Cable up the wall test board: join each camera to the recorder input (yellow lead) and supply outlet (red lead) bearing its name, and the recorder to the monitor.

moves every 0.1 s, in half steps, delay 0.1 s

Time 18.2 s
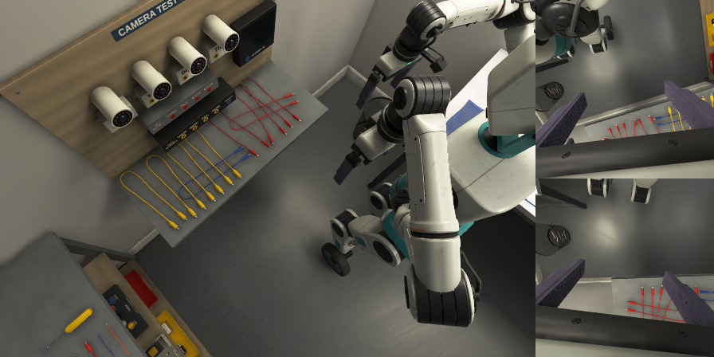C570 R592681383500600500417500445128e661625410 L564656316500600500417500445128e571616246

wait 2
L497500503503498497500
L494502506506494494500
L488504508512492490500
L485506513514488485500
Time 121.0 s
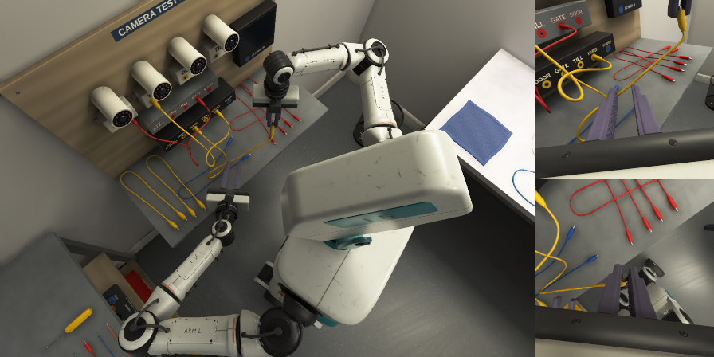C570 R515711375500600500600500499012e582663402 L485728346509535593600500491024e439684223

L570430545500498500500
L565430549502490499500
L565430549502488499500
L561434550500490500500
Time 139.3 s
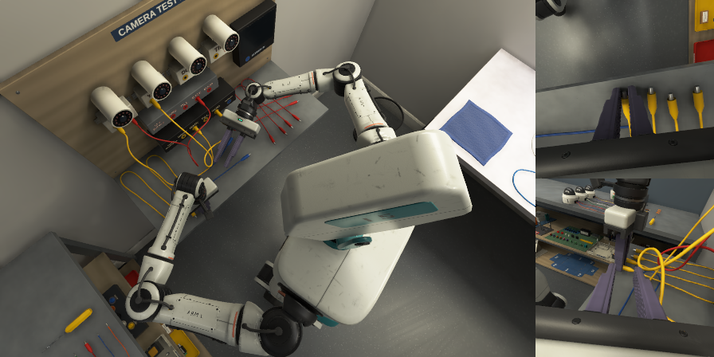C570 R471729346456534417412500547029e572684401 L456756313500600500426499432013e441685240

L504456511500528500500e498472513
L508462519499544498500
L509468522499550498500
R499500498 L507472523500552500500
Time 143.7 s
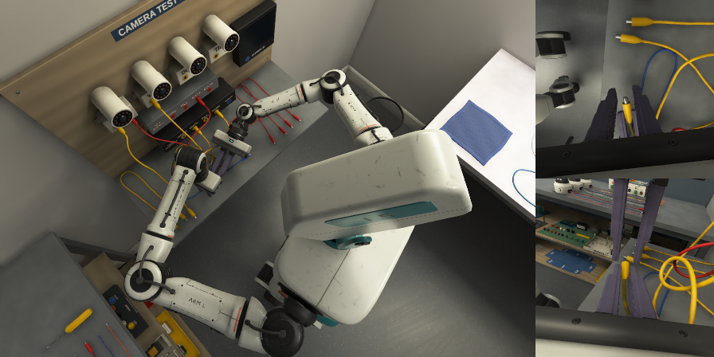C570 R463740332456538418412500547013e563690397 L459739324500600500413500549026e442674252

L484494467508466485500
L490502476509454481500
L493508483508446479500
L493508485506442479500
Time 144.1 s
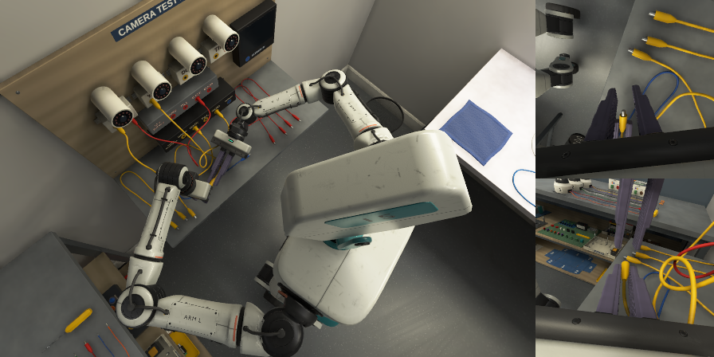C570 R463740332456538418412500547013e563690397 L456738318509599506404507528026e439676239

L490510482503442482500
L487510479500442485500e498504459
L484512476494442494500
L480514470484444503500
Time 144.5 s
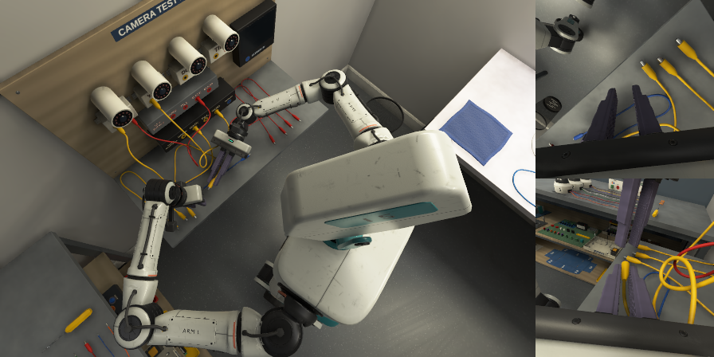C570 R463740332456538418412500547013e563690397 L453741313517597515404520479026e438680229

L477516467478448511500
L475520466474452518500
L479526473479464519500
L489536485487480512500
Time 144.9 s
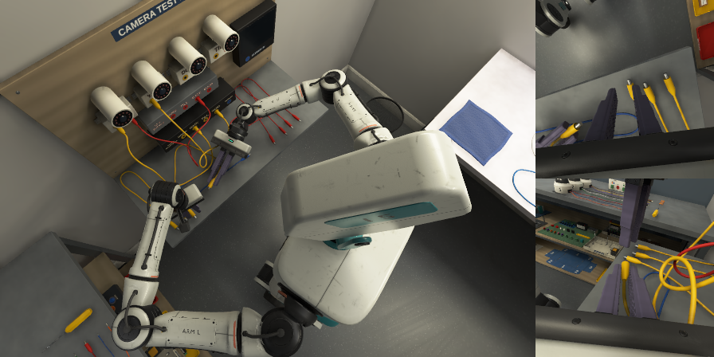C570 R463740332456538418412500547013e563690397 L448745306504600504418505443026e438678228

L496532493
L499516496498498501500
L499504498
hold
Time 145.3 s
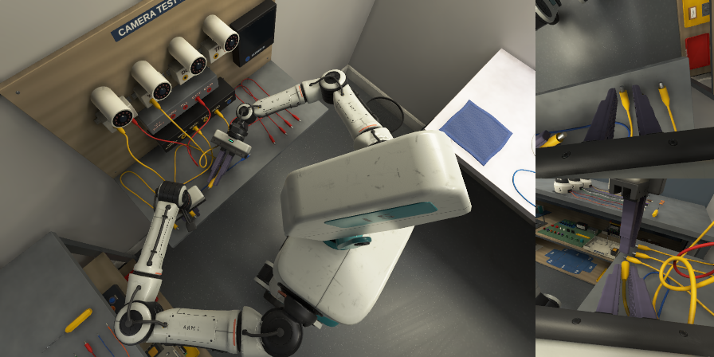C570 R463740332456538418412500547013e563690397 L447750305500600500422500438026e439680230

hold
L503508503500492500500
L506518506500484500500
L506526505500486500500
L502528501
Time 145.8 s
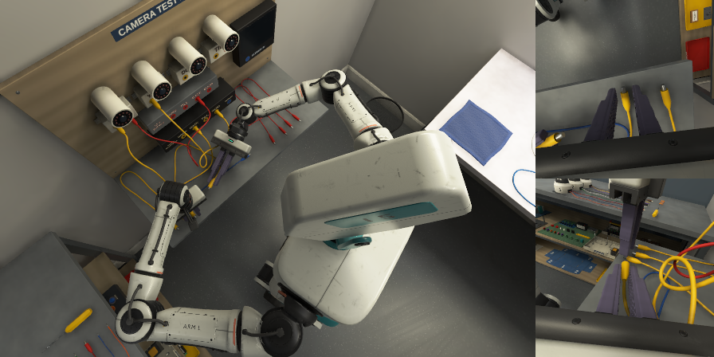C570 R463740332456538418412500547013e563690397 L448752306500600500425500434026e439681231

L500524500
L500520500
hold
L500504500500500500474
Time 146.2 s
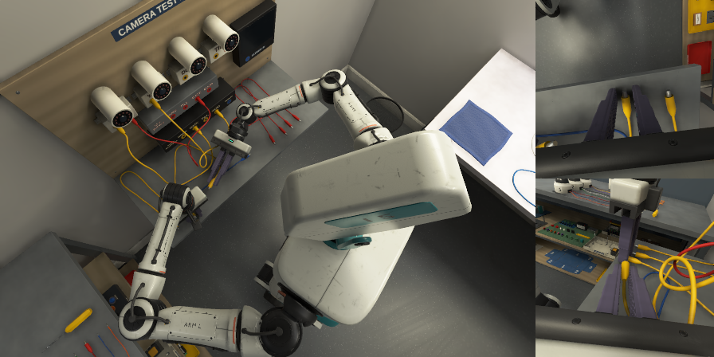C570 R463740332456538418412500547013e563690397 L448757306500600500427500432026e439683231

hold
hold
hold
hold
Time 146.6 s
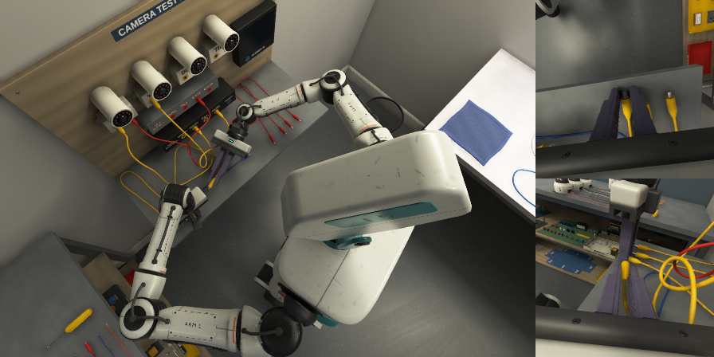C570 R463740332456538418412500547013e563690397 L448757306500600500427500432013e439684231

hold
R502500499500502500500 L500496500
R508500493500512500500 L500478500500502500500
R515498487500524500500 L500460500500506500500
R525496480499540502500e566486517 L496450495500522500500e497470490
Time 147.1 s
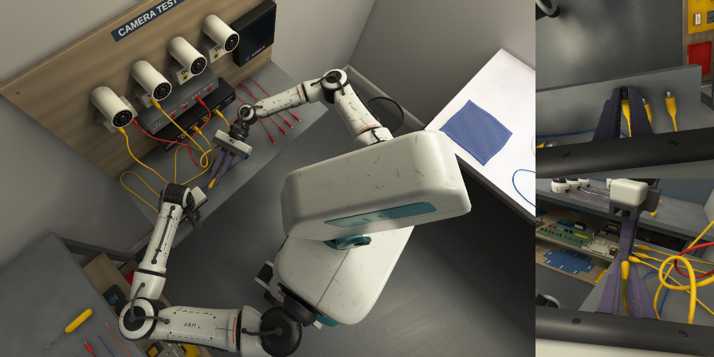C570 R464740331453538420414500551013e565689398 L448756306500600500427500432012e439683231

R533496477499550502500 L493450490500540500500e496468487
R536494481499556502500 L492454488500552500500e496470489
R536490487497558503500 L490458486498558501500e498480486
R535486504497558503500 L486458488498560501500e498478488
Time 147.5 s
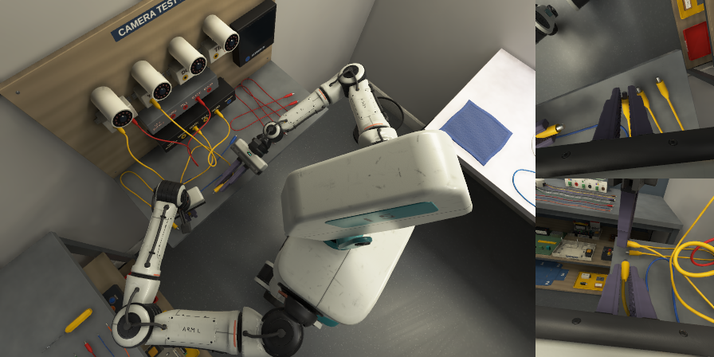C570 R470740327428537441437499577013e579686401 L447745304500600500411500454012e438677229

R528484523499556502500 L486456488500558500500
R510488541498558501500e494522495 L484456488500558500500
R487490552498558501500e464530490 L484456488500558500500
R467496556501558502500e434542483 L483458486498558501500
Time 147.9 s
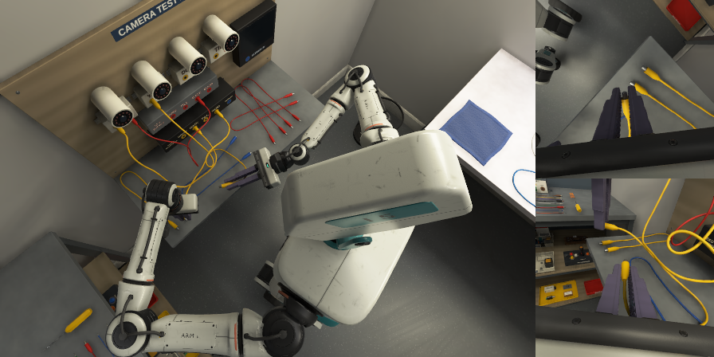C570 R476737331409535476475500597013e583689401 L444735301500600500400500497012e438672226

R455502558501560502500 L484456488500560500500
R449504558500560500500 L484456488500560500500
R446506556502560499500 L486458490500558500500
R448506554502560499500 L485462492498558501500
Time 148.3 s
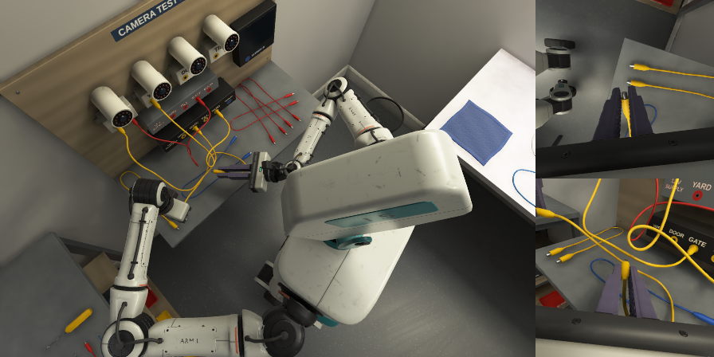C570 R469737341407534512513501599013e567699395 L441727299500600500406500535012e438668224

R449504553500560500500 L485466492498560501500
R447502558500556500500 L488470495500560500500
R445504561500550500500 L489474497500558500500
R445502561500534500500 L490478501500558500500
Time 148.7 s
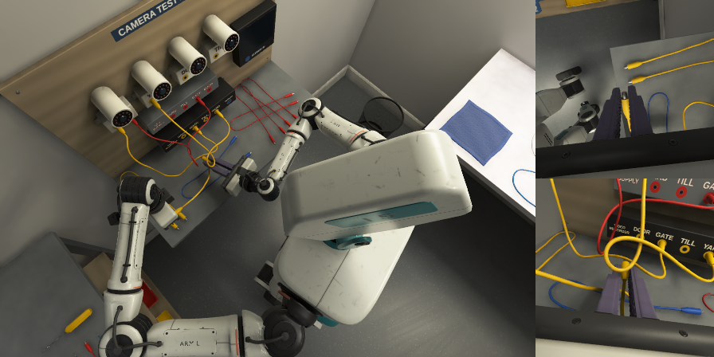C570 R456738355423534554558500581013e547708382 L438718297500600500435500576012e438666223

R447502558500518500500 L490480503500560500500e501488504
R455500550 L491482505500560500500e501486504
R465498536 L493484504500558500500
R481496520 L494486502500548500500
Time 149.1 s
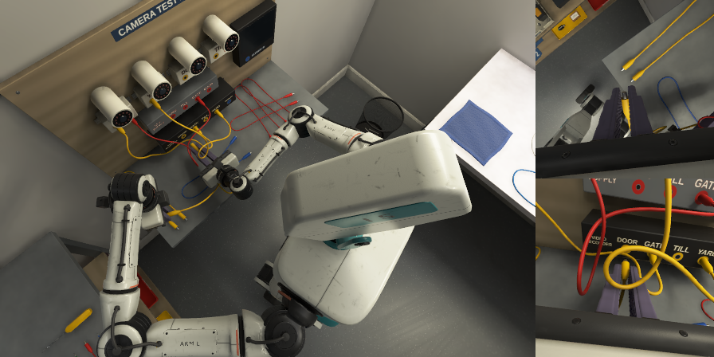C570 R446738366435535567572500570013e540708376 L436714297500600500469500595012e438664224

R494498508500500500500 L494490502500536500500
L496494501500520500500
hold
L500500500
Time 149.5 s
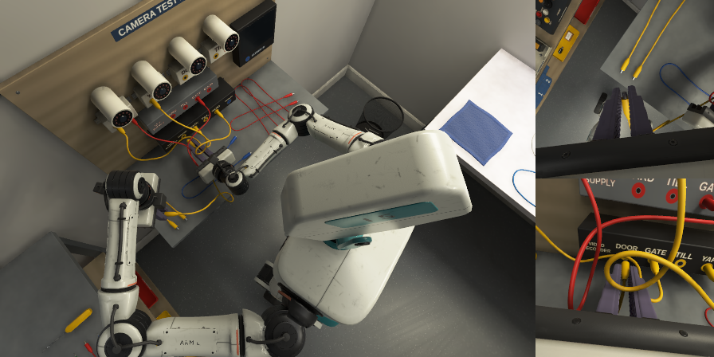C570 R442738369434535567572500570013e539707377 L434711298500600500501500600012e438663225

hold
hold
R511490488
R522478476
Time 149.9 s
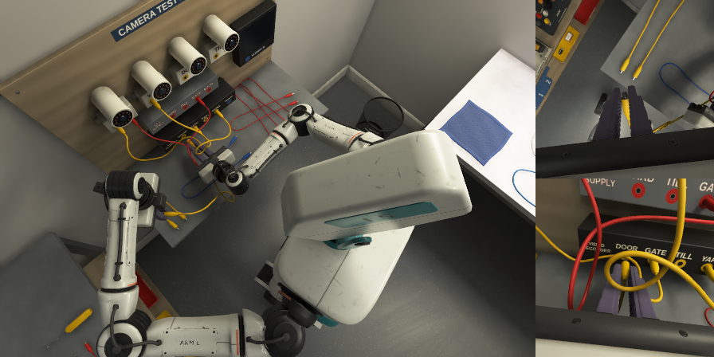C570 R442738369434535567572500570013e539707377 L434711298500600500501500600012e438663225

R534470467e494492500
R540470460
R545476455
R547482454
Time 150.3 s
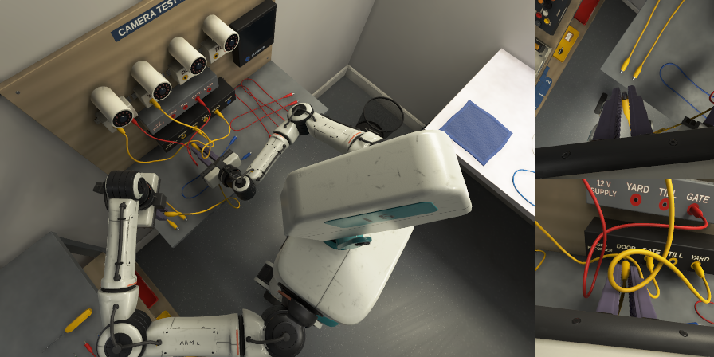C570 R448733363434535567571500570013e539706377 L434711298500600500501500600012e438663225

R538486461
R529490470
R516496483
hold
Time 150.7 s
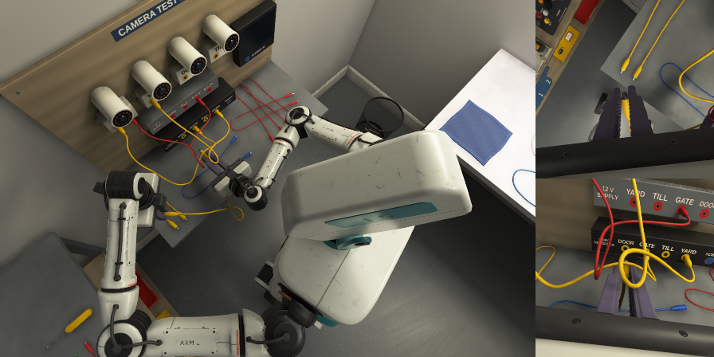C570 R457729354434535567571500570013e537708375 L434711298500600500501500600012e438663225

hold
hold
hold
R495522506
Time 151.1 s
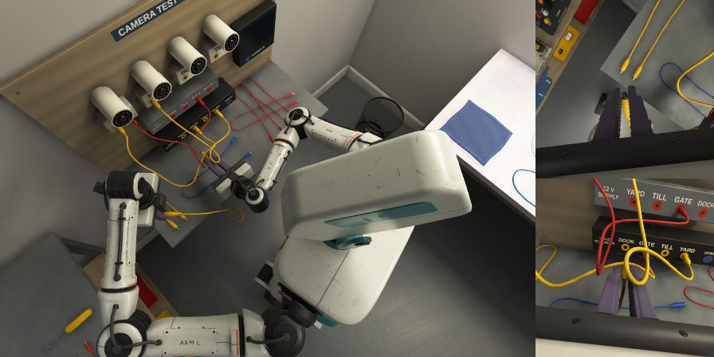C570 R458729353434535567571500570013e537708374 L434711298500600500501500600012e438663225

R489544512
R476550524
R464542538
R452524548500500500500
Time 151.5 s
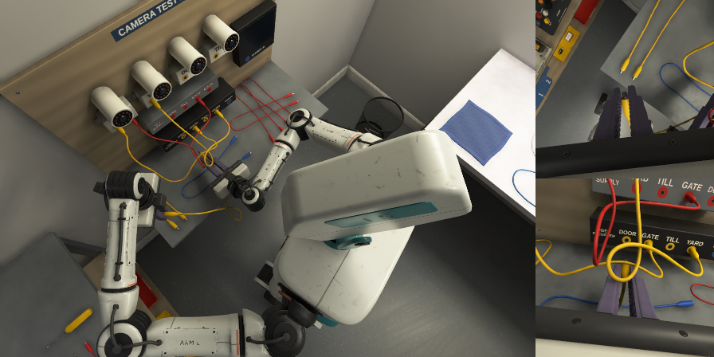C570 R455736356435534567572500570013e539710374 L434711298500600500501500600012e438663225

R446504554
R452492548
R464490538
R481492520
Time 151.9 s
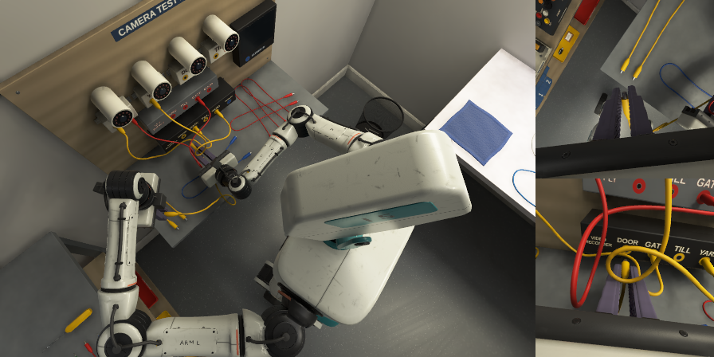C570 R444739367435534567572500570013e539708376 L434711298500600500501500600012e438663225

R494496508
hold
hold
hold
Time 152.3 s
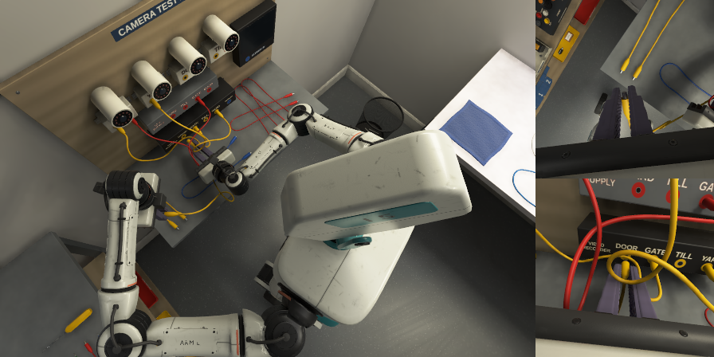C570 R442738369435534567572500570013e539707377 L434711298500600500501500600012e438663225

hold
hold
hold
hold
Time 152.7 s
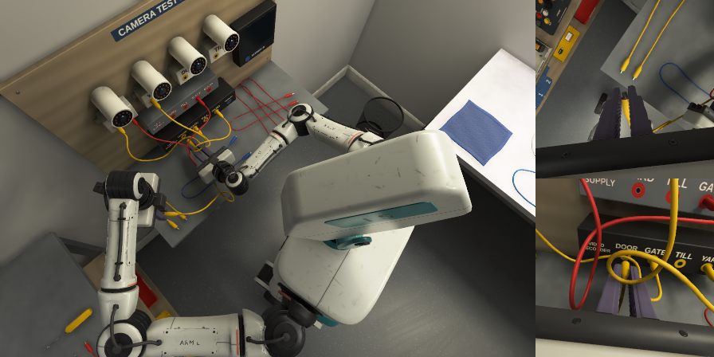C570 R442738369435534567572500570013e539707377 L434711298500600500501500600012e438663225

hold
hold
hold
hold
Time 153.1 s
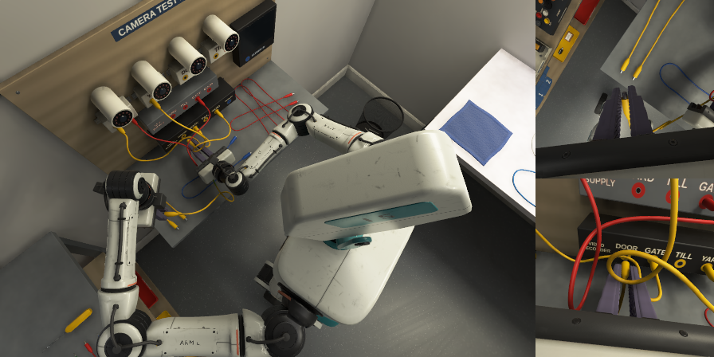C570 R442738369435534567572500570013e539707377 L434711298500600500501500600012e438663225

R513500488
R525500473
R540500459
R548500452
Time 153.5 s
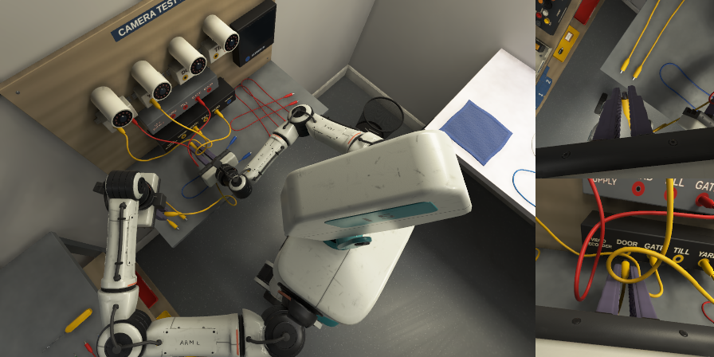C570 R446738365434534567572500570013e539707377 L434711298500600500501500600012e438663225

R553500448
R553500448e495512485
R553500448
R549500449
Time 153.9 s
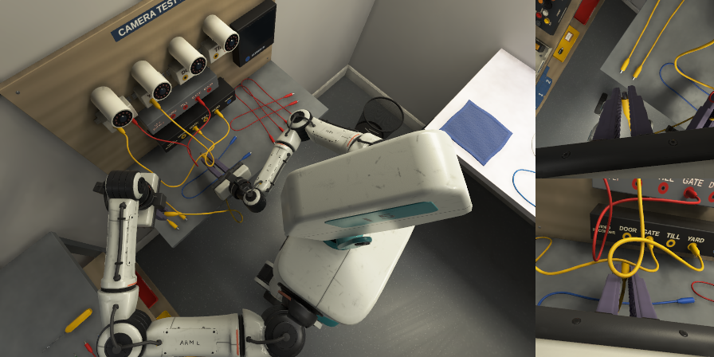C570 R458738354434534567571500570013e539711374 L434711298500600500501500600012e438663225

R540500459
R529500470e502522480
R514500485e505518488
hold
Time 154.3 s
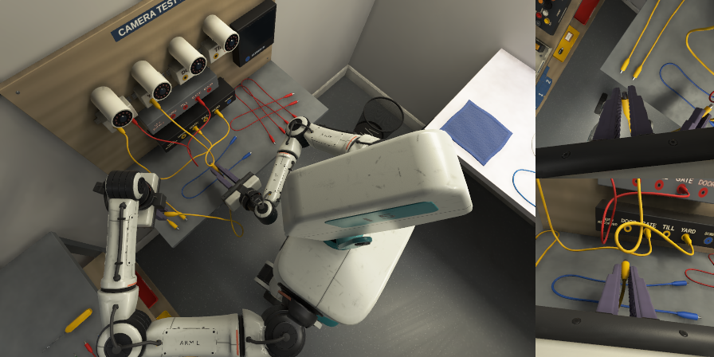C570 R465738346435535567572500570013e539715370 L434711298500600500501500600012e438663225

hold
hold
hold
R500500500
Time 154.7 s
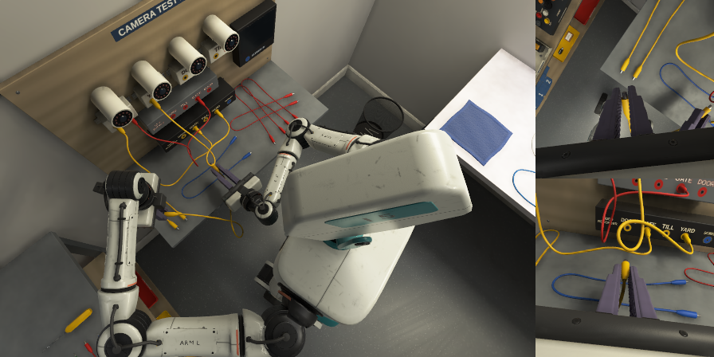C570 R465738346435534567572500570013e539716369 L434711298500600500501500600012e438663225

hold
hold
hold
hold
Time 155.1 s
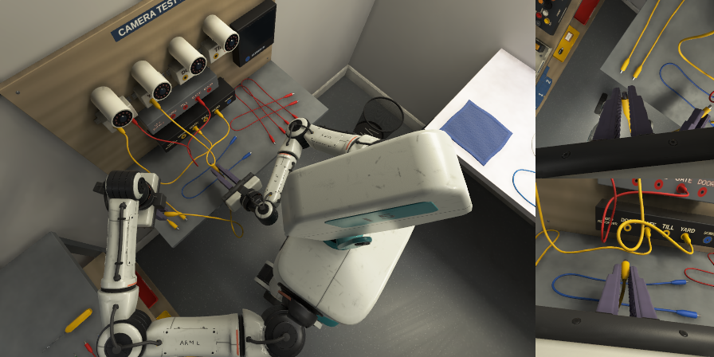C570 R465738346435534567572500570013e539716369 L434711298500600500501500600012e438663225

R487488512
R473476527
R459474542
R449478551
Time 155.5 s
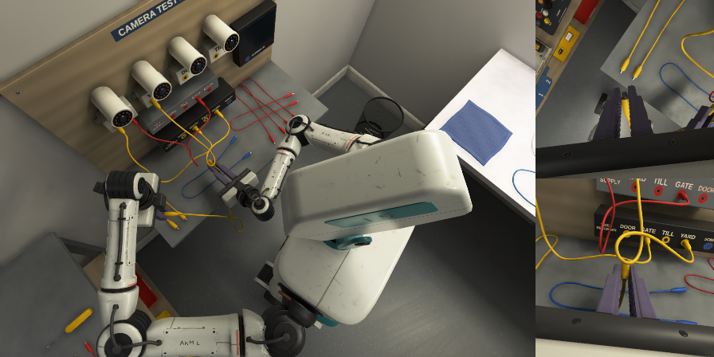C570 R461735349435535567572500570013e539714371 L434711298500600500501500600012e438663225

R442486557
R443500559
R449514551
R459524542
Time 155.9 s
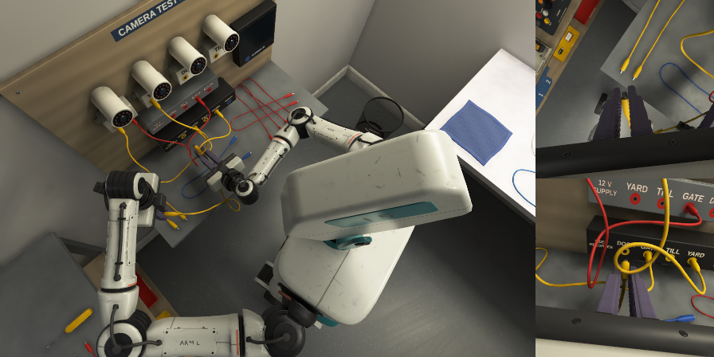C570 R449733362435534568572500569013e539709375 L434711298500600500501500600012e438663225

R467526535
R473520527
R486510515
R495504504
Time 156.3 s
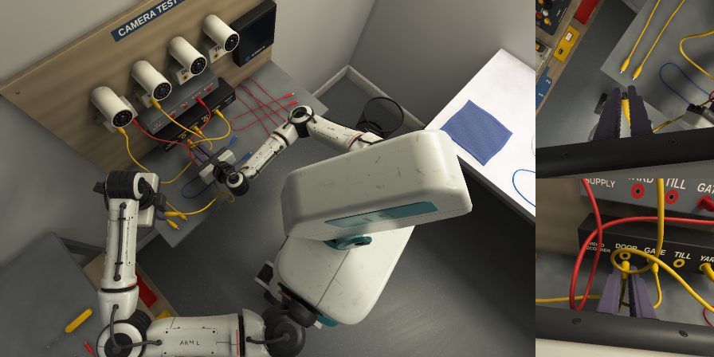C570 R443738369435534567572500570013e540708376 L434711298500600500501500600012e438663225

hold
hold
R494498502
R489496505
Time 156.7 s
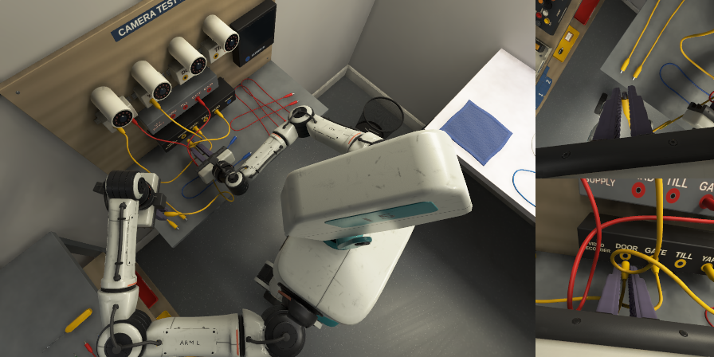C570 R442738369435534567572500570013e540708376 L434711298500600500501500600012e438663225

R488496508
R488498510
R491500511502502501500
R492500509
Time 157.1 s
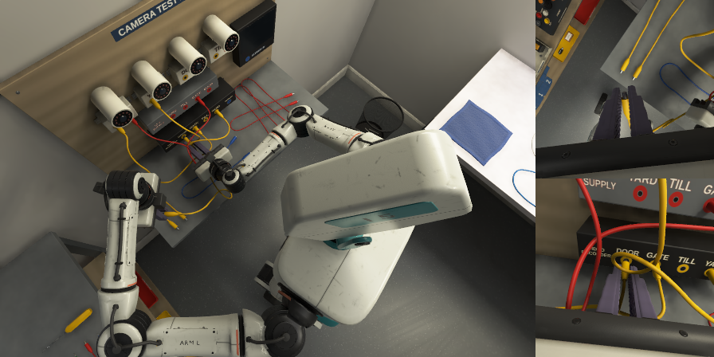C570 R440738371435534568572500569013e539708376 L434711298500600500501500600012e438663225

R492500509500500500500
hold
hold
R497500505
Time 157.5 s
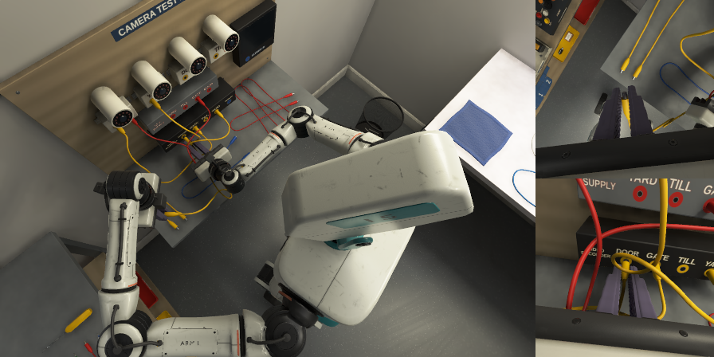C570 R440738371435534568572500569013e539708376 L434711298500600500501500600012e438663225

R502500499
R507500496
R510500493
hold
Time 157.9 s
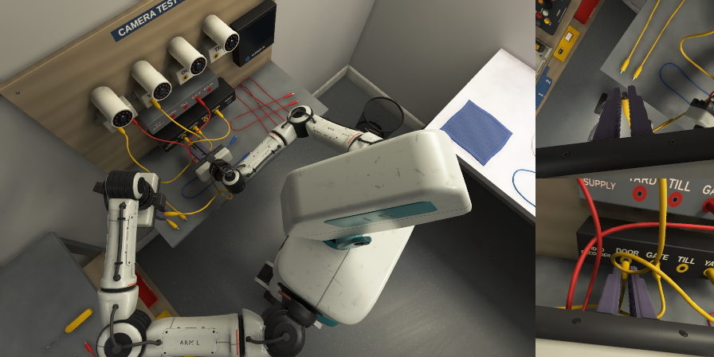C570 R440738371435534568572500569013e539708376 L434711298500600500501500600012e438663225

hold
R497502505
R492500509
R490500509
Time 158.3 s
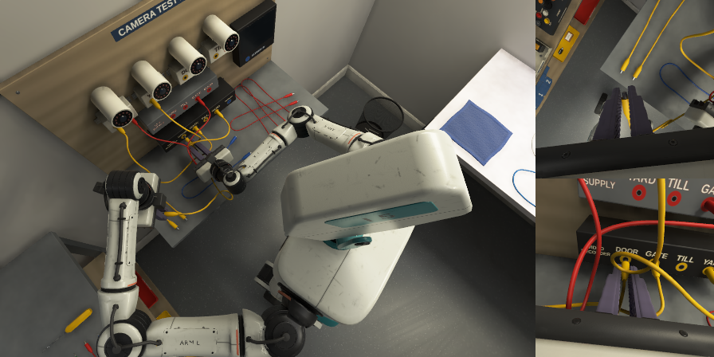C570 R441738371435534568572500569013e539708376 L434711298500600500501500600012e438663225

R490500509
hold
hold
hold
R492500509
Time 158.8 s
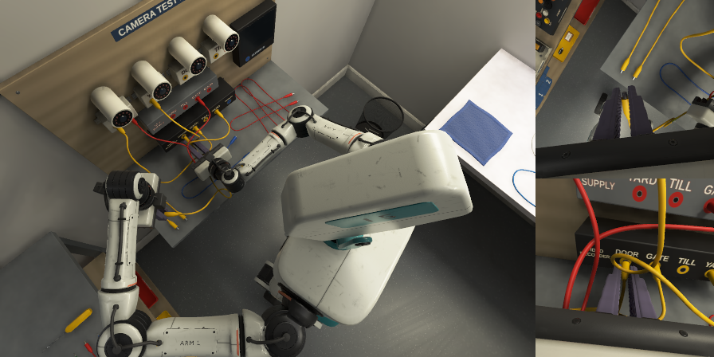C570 R439738372435534568572500569013e539708376 L434711298500600500501500600012e438663225

R489500512
R488498514
R485498519
R482498522
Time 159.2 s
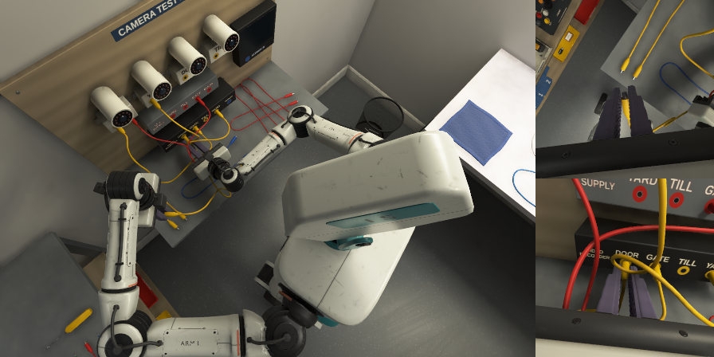C570 R439738372435534568572500569013e539707376 L434711298500600500501500600012e438663225

R482498522
R485498519
hold
R490498514
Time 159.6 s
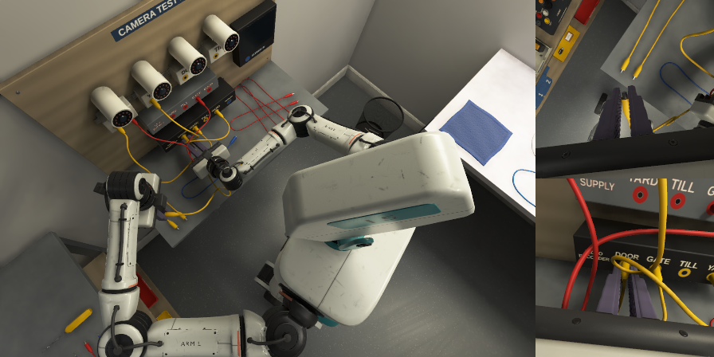C570 R438738373435535568572500569013e539707376 L435711298500600500501500600012e438663225

R494498508
R499500502
R504500499
R503500497
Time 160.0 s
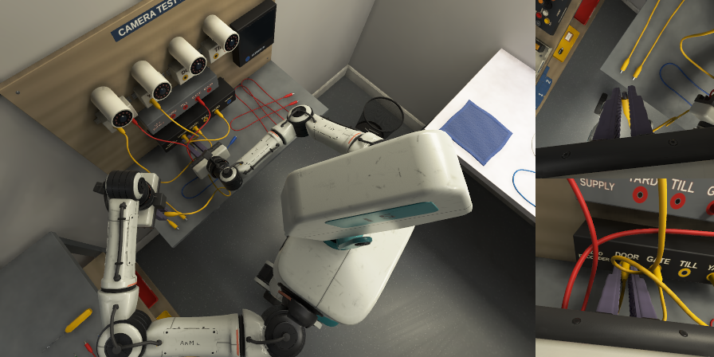C570 R438738373435535568572500569013e539707376 L434711298500600500501500600012e438663225

hold
hold
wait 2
R503500497500500500511
hold
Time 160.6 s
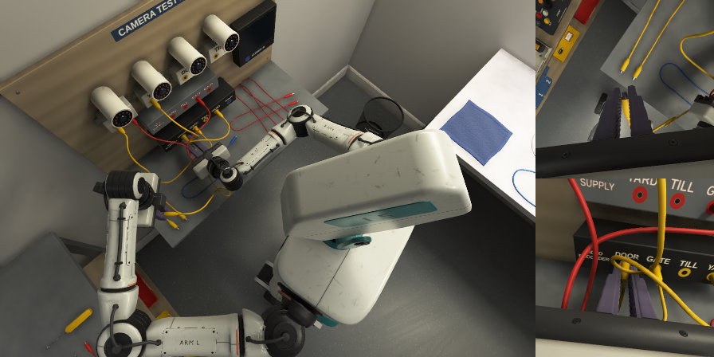C570 R438738373435534568572500569013e539707376 L434712298500600500501500600012e438663225

hold
hold
R506500494
R521496479
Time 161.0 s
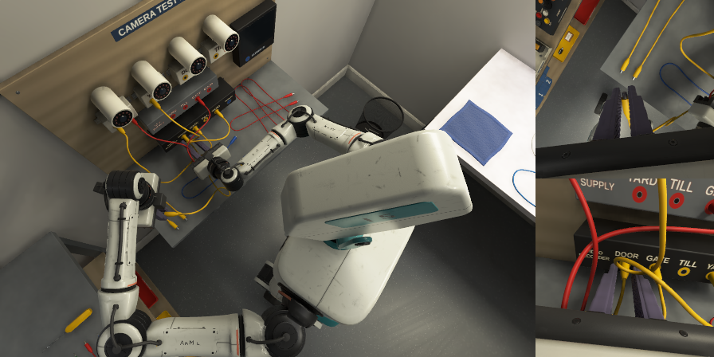C570 R439738373435534568572500569024e539708376 L434711298500600500501500600012e438663225

R536494466500496500500
R548490452500488500500
R559486440500476500500e535496531
R569482431500462500500e555486548
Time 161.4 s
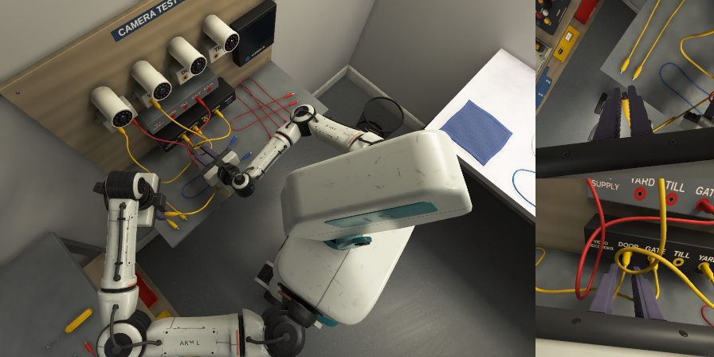C570 R447736364430534563567500574024e542709378 L434712298500600500501500600012e438663225

R572482428500450500500e573478559
R568484429500442500500
R562486435500438500500
R558488438500438500500
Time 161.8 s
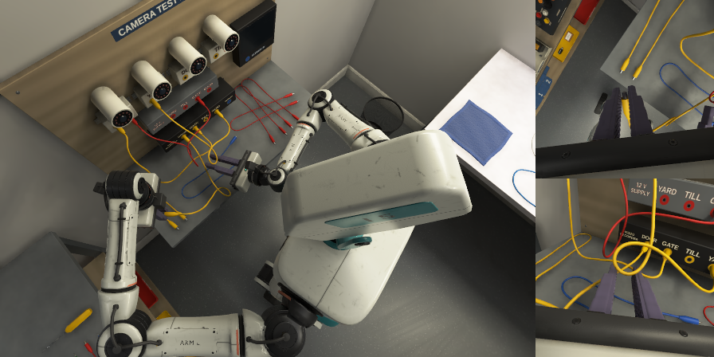C570 R462732349412534532534500594024e557704390 L434712298500600500501500600012e438663225

R553484434500440500504
R540472421500442500500
R517456413500456500500
R480446414e427474495
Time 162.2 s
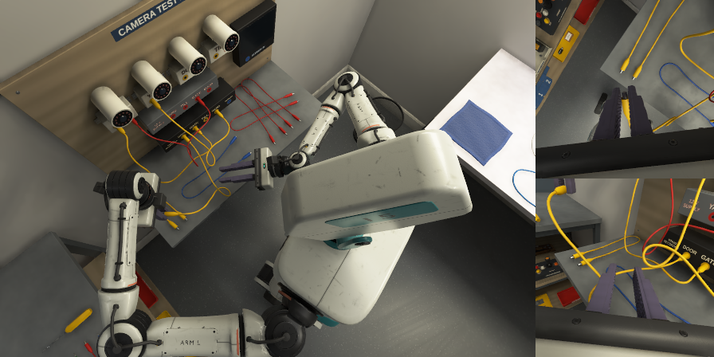C570 R471729335406534497497500600028e576694399 L434711298500600500501500600012e438663225

R450440419498498501500e372486470
R437438425500508500500
R440436426500510500500
R440436426500510500500
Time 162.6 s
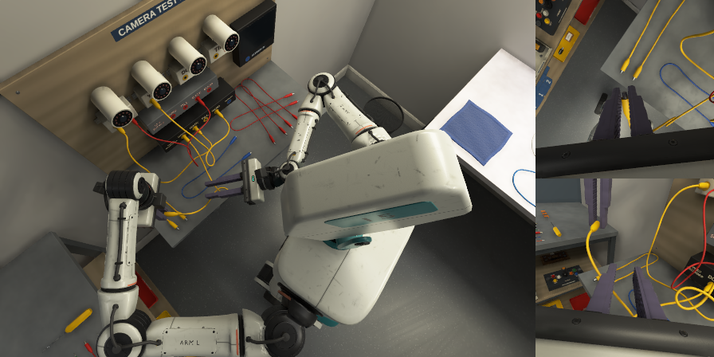C570 R461714316406534492492500600028e554690394 L434712298500600500501500600012e438663225

R440440426499510498500
R438446429500510500500
R444464442500508500500
R456496465500504500500
